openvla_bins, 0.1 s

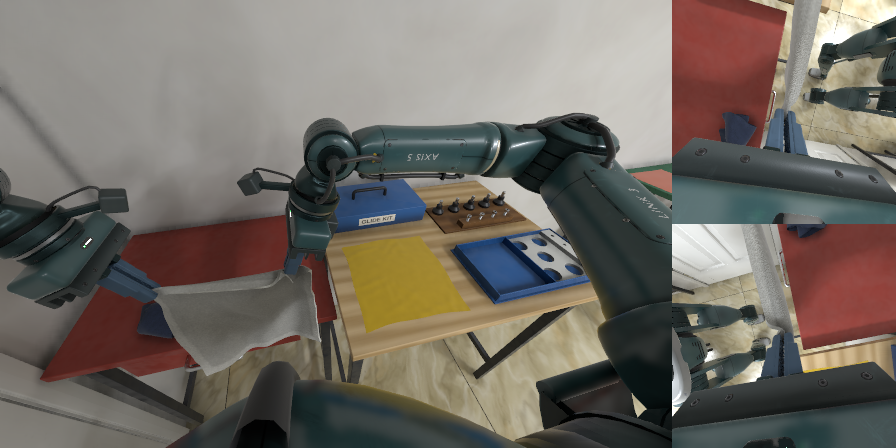R -77 70 391, -33 76 56, -21 -63 74, 4. L -291 103 351, 32 66 67, 22 64 -74, 4. Base. Camera 1382, 0 -76 -65

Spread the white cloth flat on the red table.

128 128 128 128 128 128 4 128 128 128 128 128 128 0 128 128 128
